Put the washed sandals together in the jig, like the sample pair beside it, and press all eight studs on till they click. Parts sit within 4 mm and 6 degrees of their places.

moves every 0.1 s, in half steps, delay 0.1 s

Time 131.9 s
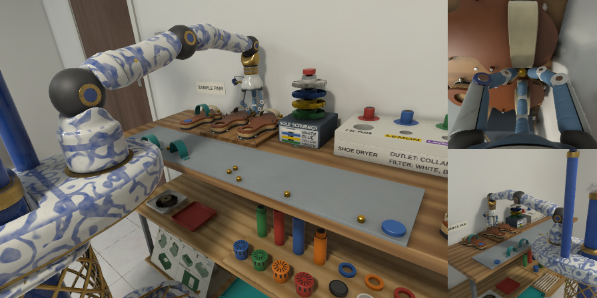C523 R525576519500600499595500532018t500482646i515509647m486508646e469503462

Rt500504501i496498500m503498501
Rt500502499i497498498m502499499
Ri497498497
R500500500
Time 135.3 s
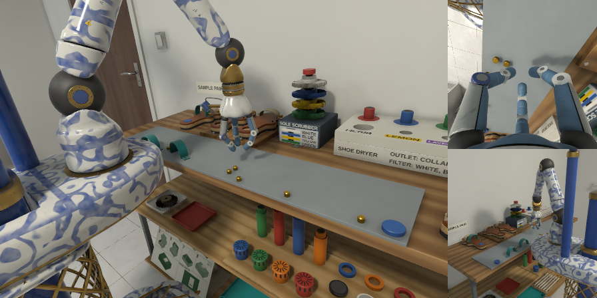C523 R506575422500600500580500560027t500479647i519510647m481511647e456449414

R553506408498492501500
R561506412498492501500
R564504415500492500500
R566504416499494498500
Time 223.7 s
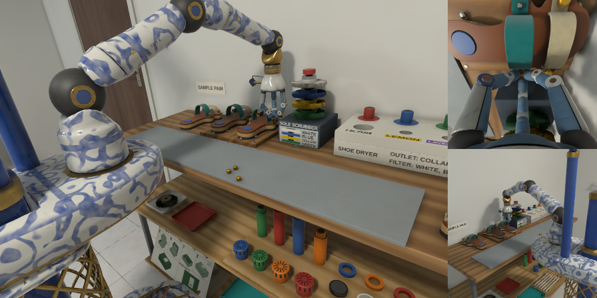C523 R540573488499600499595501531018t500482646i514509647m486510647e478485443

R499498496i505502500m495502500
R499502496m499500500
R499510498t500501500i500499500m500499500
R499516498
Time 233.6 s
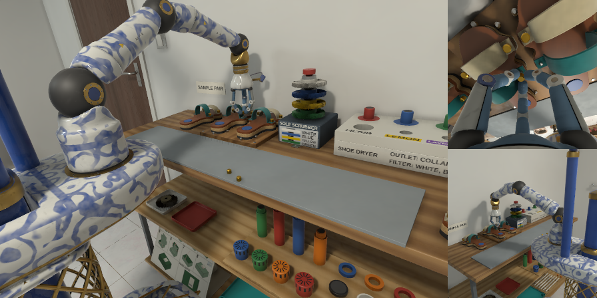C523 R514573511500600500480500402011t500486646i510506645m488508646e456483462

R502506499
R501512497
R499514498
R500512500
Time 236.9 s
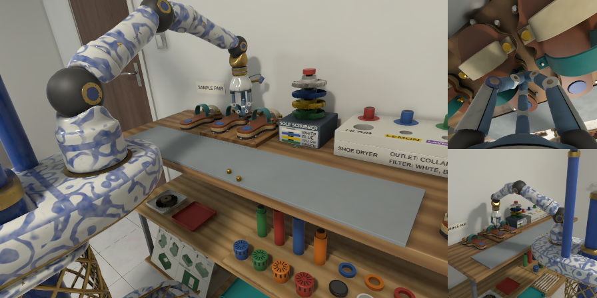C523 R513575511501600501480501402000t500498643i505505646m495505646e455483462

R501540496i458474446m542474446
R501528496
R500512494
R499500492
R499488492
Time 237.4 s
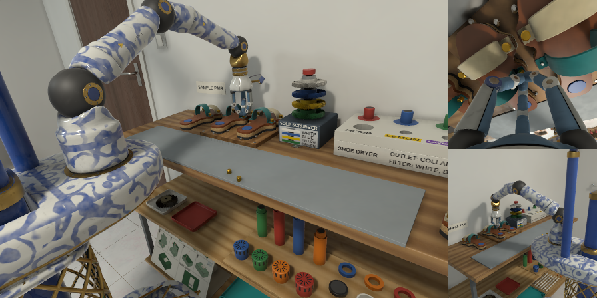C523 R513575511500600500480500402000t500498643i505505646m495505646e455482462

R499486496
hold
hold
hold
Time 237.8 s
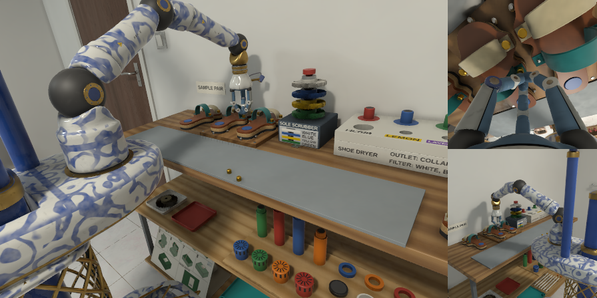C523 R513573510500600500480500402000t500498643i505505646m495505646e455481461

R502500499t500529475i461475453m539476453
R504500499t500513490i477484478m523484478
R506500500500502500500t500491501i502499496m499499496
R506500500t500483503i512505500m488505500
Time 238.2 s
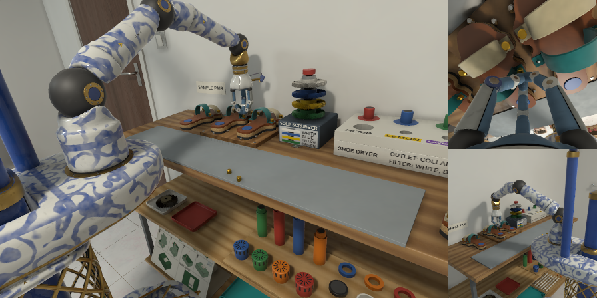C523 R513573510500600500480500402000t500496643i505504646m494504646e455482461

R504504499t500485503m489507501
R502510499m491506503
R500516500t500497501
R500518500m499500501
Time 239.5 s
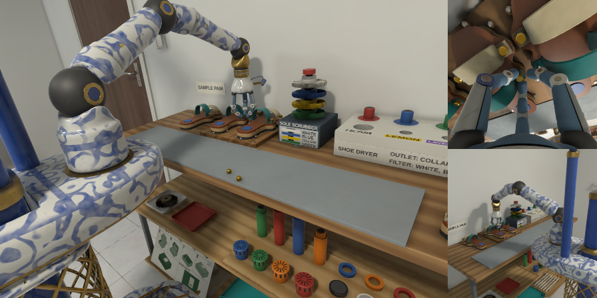C523 R514576510500600500479500402015t500484647i514508646m487508647e456484462

Rt500502499i500499500m502499499
Rt500504498i498499498m505497497
Ri499499499m505497498
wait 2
R499498503
R499496503
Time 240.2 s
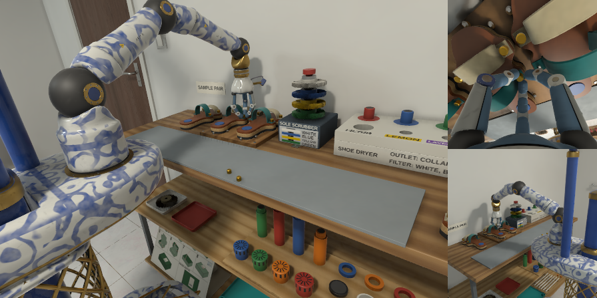C523 R514576510500600500479500402012t500485646i511506645m488508647e456484462

R499494503
R499490503
R500490500m503495498
R500494500m503497499
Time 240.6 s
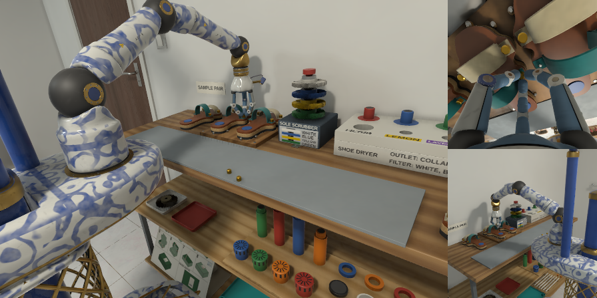C523 R514575510500600500479500402008t500488645i511506645m491506646e456483462

hold
hold
hold
R501486496t500499500m500500499
R500470487500496500500t500496501i503502501m496502500
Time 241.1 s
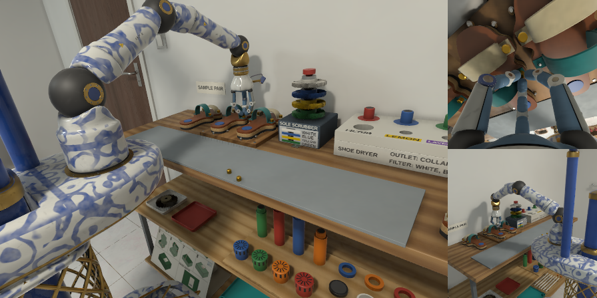C523 R514574510500600500479500402007t500488645i511506645m491505646e456483462

R496466463500484500500t500492501i507504501m491505501
R492470435500472500500t500491501i507504501m490506501
R488480411500462500500m493504501
R488488398498456501500
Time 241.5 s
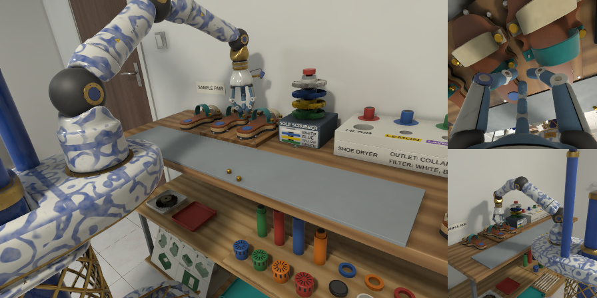C523 R513567500500600500495500400023t500480646i517510646m484509646e453470454

R489494394498454501500
R489498394498454501500
R488500392498456501500
R488500392498456501500
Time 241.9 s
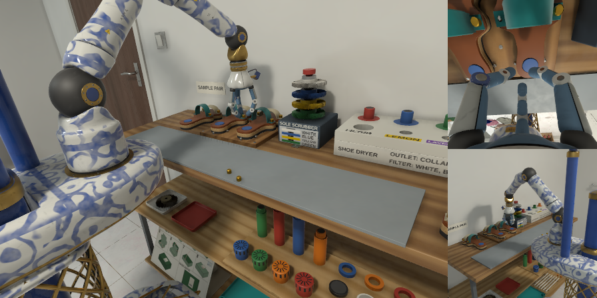C523 R510567476500600500529500404027t500478646i518510646m482511646e451458440

R489498394498454501500
R489498394498454501500
R489500394498454501500
R489500394498454501500
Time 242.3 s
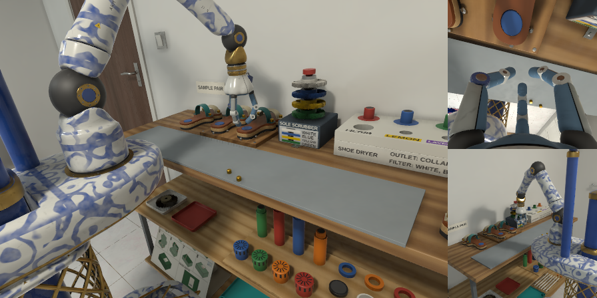C523 R507567453500600500560500420027t500478646i518510646m482511646e451450427

R489500394498454501500
R489500394498456501500
R489502394498456501500
R488506398498456501500
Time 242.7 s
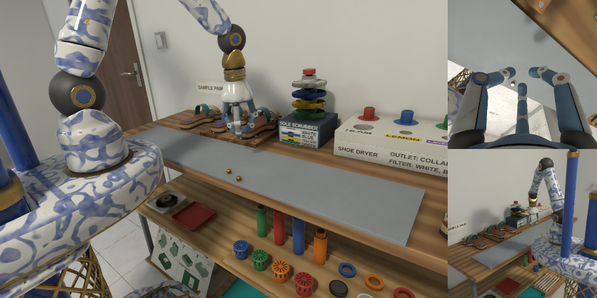C523 R505567429500600500584500446027t500478646i518510646m482511646e449446414

R489518406498460501500
R492534414498464501500
R494550434498472501500
R496558457498480501500
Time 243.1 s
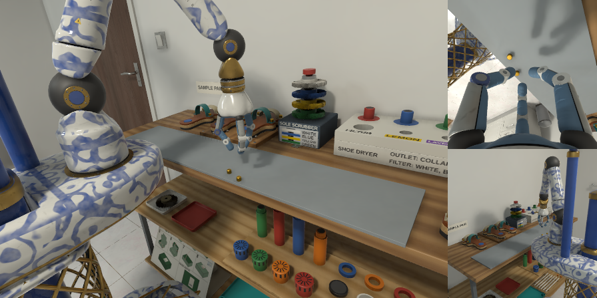C523 R502572409500600500596500472027t500478646i518510646m482511646e454447408

R497550478
R497536492500496500500
R499518498
hold
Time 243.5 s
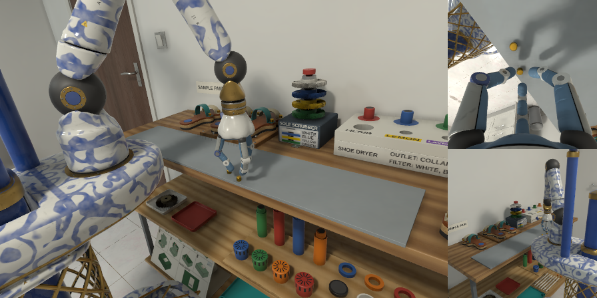C523 R502582405499600500598501479027t500478646i518510646m482511646e461450407

hold
hold
hold
R500510500
R500520500
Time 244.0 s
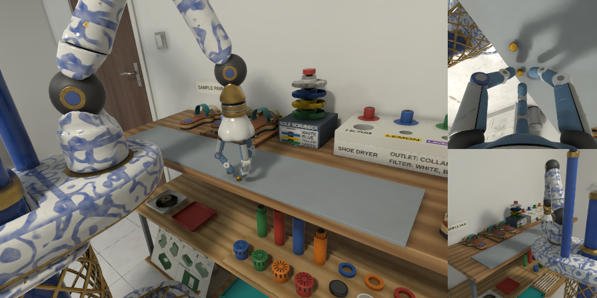C523 R502583405499600500598501479027t500478646i518510646m482511646e461451407

R500522500
R500518500
R500510500
hold
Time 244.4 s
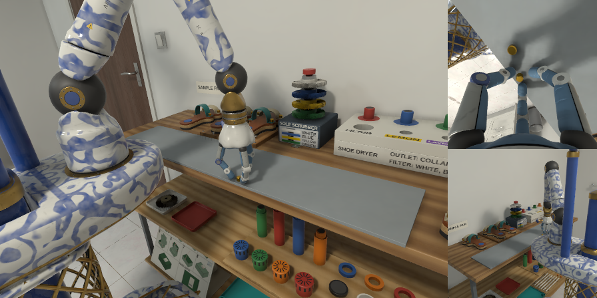C523 R502587405499600500598501479027t500478646i518510646m482510646e464453407

hold
Rt500505500i496498500m504498500
Rt500510500
Rt500505500i496498500m504498500
Rt500505500i496498500m504498500
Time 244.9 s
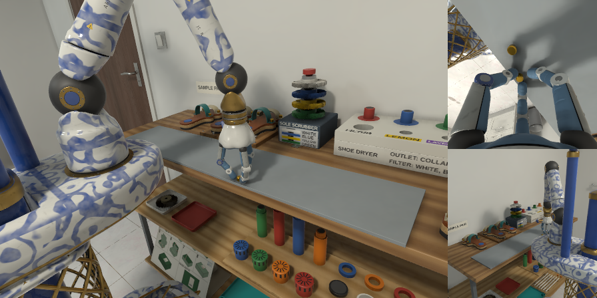C523 R502587405499600500598501479017t500485646i515509646m485509646e464453407

Rt500503500i496498500m504498500
Rm502499500
Rt500502498i498499498m503498498
Rt500501499
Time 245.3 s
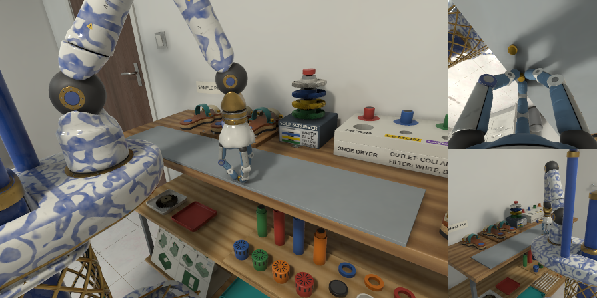C523 R502587405499600500598501479012t500487647i511507646m487508647e464452407

Rt500503499i498498499m504496498
Ri498499500
hold
hold
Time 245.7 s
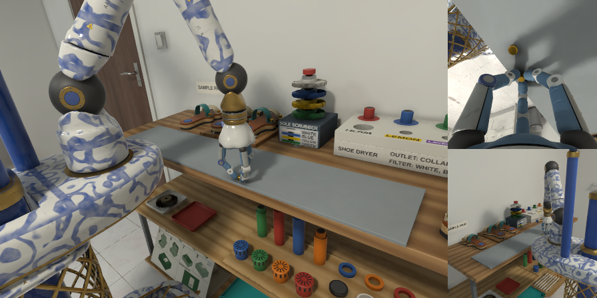C523 R502587405499600500598501479010t500487646i510506645m487508646e464453407

hold
R500488500
R500470500
R496450506500498500500
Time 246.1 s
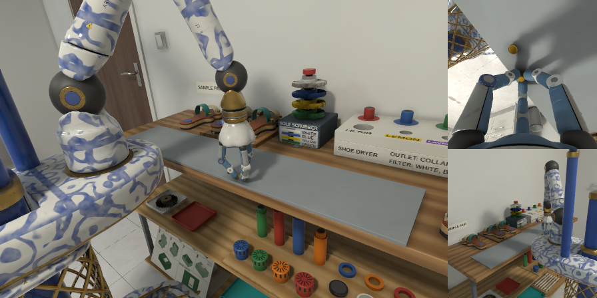C523 R502584405499600500598501479010t500487647i510506645m487508646e462451407

R492436513500494500500
R482428527500484500500
R471426546500474500500
R461442564498464501500
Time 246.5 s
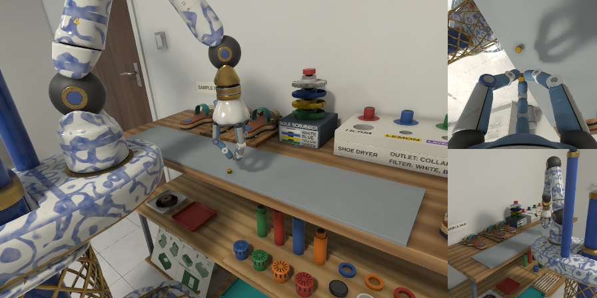C523 R498569411500600500600500491010t500487647i510506645m487508646e446443406

R453464578499456503500
R451484585501452502500
R454494588501452502500
R467498594501452502500
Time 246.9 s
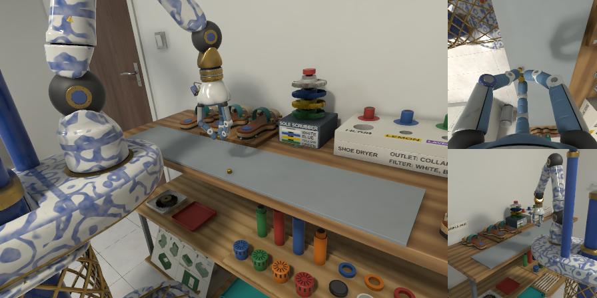C523 R488564429500600499597500526010t500487647i510506645m487508646e437441408

R481500598501450502500m502496499
R498502598503452501500
R513500599503456501500
R527500597502458499500
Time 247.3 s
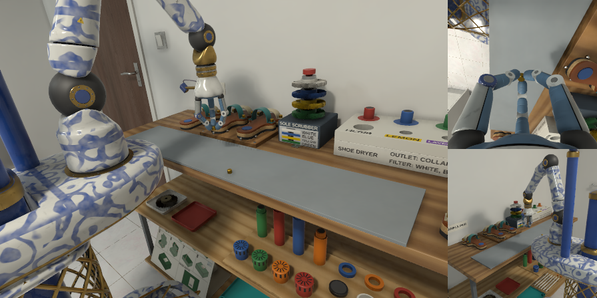C523 R486564450499600499581501559010t500487647i509506645m487508647e442443416

R536500593502460499500
R544500591502464499500
R553500586502466499500
R556500584502468499500
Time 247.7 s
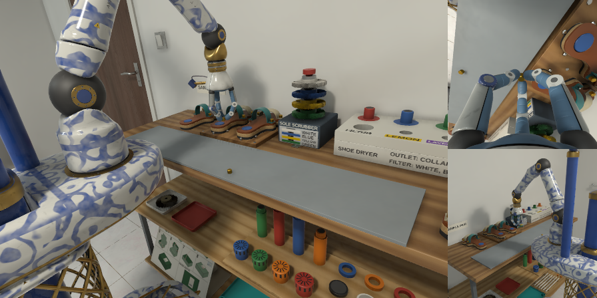C523 R496563471499600499561501579010t500487647i509506645m487508647e452450426

R558500582502470499500
R560502581502470499500
R561502579502470499500
R558506575502470499500
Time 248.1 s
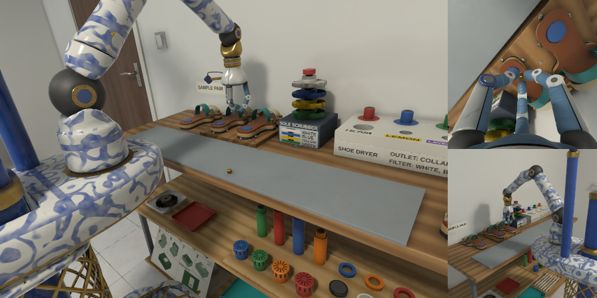C523 R509564489499600499540502591010t500487647i509506645m487508647e462462436

R552514571501472497500
R546526560501478497500
R538534548501482497500
R523534530
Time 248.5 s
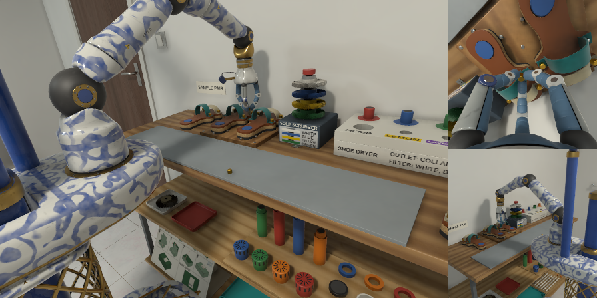C523 R518568501499600498525502597010t500487647i509506645m487508647e469473443

R511530513502496499500
hold
R502504499
hold
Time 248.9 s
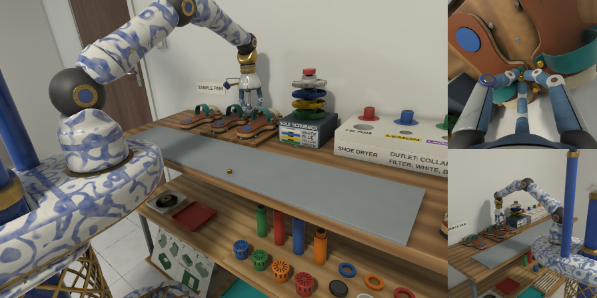C523 R520573504499600499521501598010t500487647i509506645m487508647e472481447

Ri500499500
hold
R500502500
R500508500502500499500
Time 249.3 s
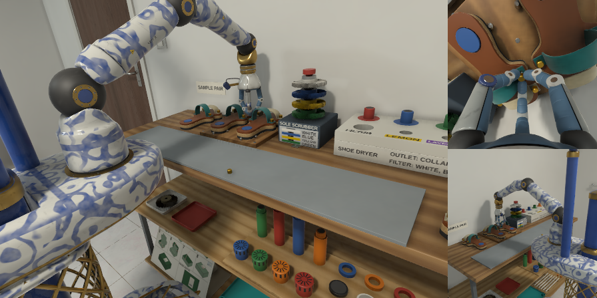C523 R520573504500600499521501598010t500487647i510505645m487508647e472481447

R500510500
R500510500
R500512500
R500512500
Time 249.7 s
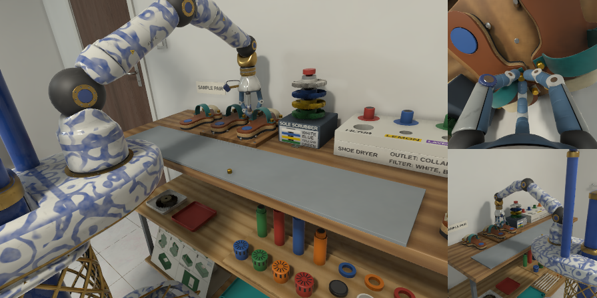C523 R520575505500600500521500598010t500487647i510505645m487508647e472481447

hold
hold
hold
Rt500502499m501498499
Rt500500499m501500500
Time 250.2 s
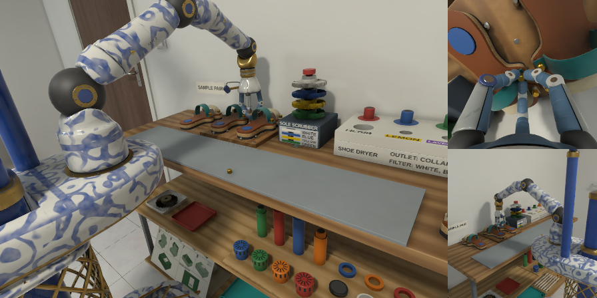C523 R520576505500600500521500598010t500487647i510505645m487508647e472482447

Rt500499500i501501500m499500500
Rt500498500i502501500m498501500
Rt500497500i503502500m497501500
Rt500496500i503502500m497501500
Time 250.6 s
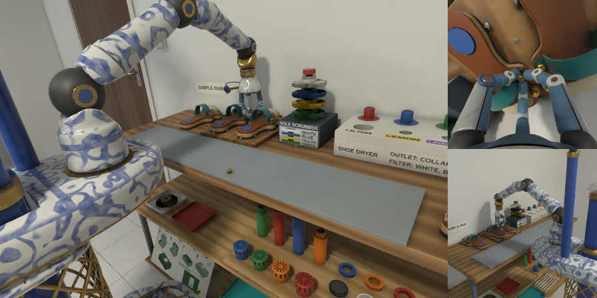C523 R520576505500600500521500598012t500486646i511506645m486509647e472482447

Rt500494500i504502500m495502500
Rt500495501m497501500
Rt500496501
hold
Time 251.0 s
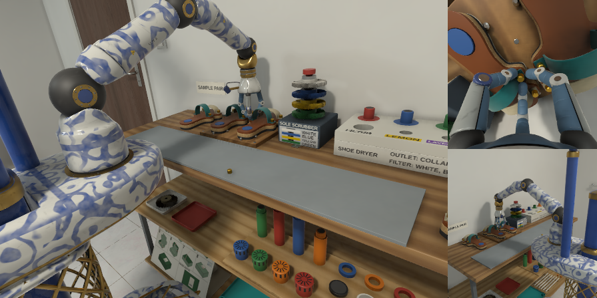C523 R520576505500600500521500598022t500480647i515508645m483511647e472482447

hold
hold
R500488500t500505500i498499501m504497500
R500478500
R503480501t500506500i497499501m504497500
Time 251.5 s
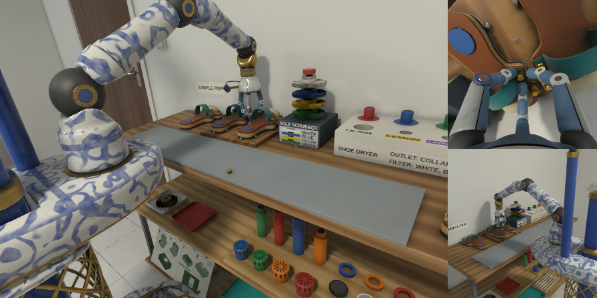C523 R520574505500600500521500598017t500483647i514507646m485509647e472481447

R503490503t500505500i496498501m505497500
R506496504t500505500i496498500m505497500
R506498504t500505500i495497500m505497500
R503504503497498499500t500505500i495497500m505497500
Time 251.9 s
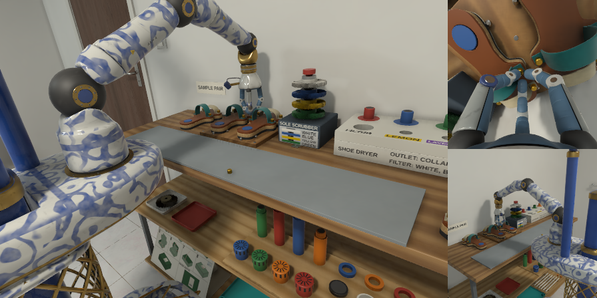C523 R521573506500600500521500598006t500489647i510505647m490506647e472481447

R503508501t500505500i495497500m505497500
R502518499500500500500i497498499
R501526496t500517490i479488485m521488485
R499538498t500530477i463479463m536479463
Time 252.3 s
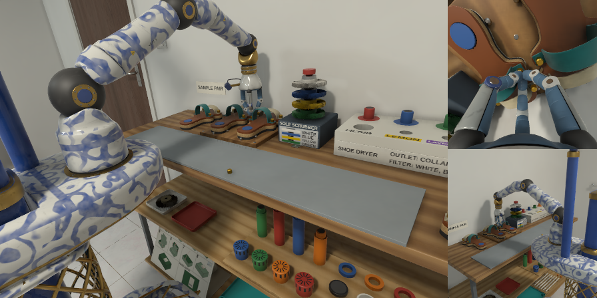C523 R521574505500600499521501598000t500495646i506504647m494505647e472483448

R500546500t500537467i457474444m543474444
R501546502
Rt500534470i457474445
hold
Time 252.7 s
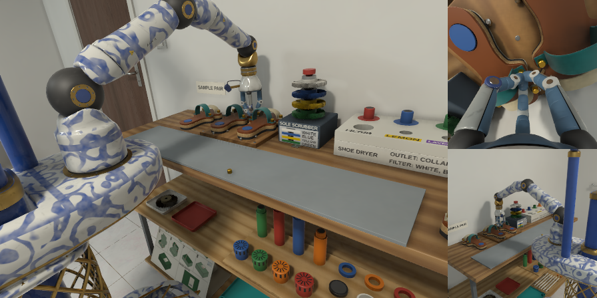C523 R521575505501600500521500598000t500498643i506505646m495505646e473482448

R501540504t500531475i459475452m540475452
R501528504t500528478i462477458m537476458
R502514506t500525482i465478464m534478464
R503500508t500522485i468480470m531480470
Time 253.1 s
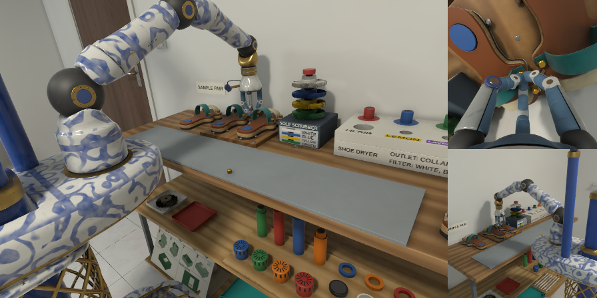C523 R521575505500600499521501598000t500498643i506505646m495505647e472483448

R503490508t500519489i472482476m527482476
R501488502t500517490i475484479m525484479
Rt500519488i474484478m526483478
Rt500520487i473483477m527483477
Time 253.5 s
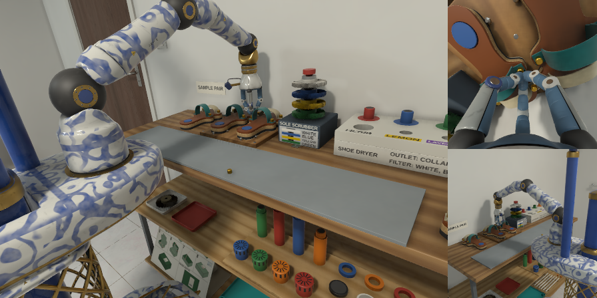C523 R521573506500600499521501598000t500496645i506504647m495505647e472482448

Ri472483476m527482476
hold
R497500499t500513492i480487484m519487484
R496500499t500497498i497497495m502497495
R494500500500502500500t500485501i510506500m489505500
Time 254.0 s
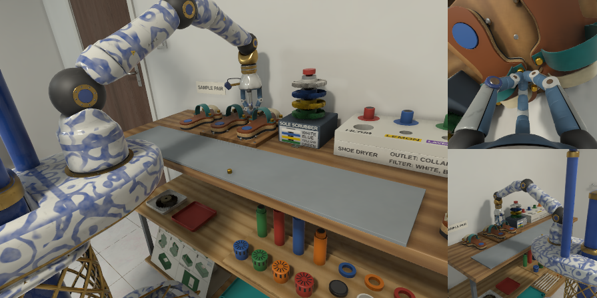C523 R521573506500600499521501598000t500495645i506504646m494504646e472482448

R494500500t500485502i511507501m488506501
R496506499t500489502m490506502
R497512499i505503501
R500516500
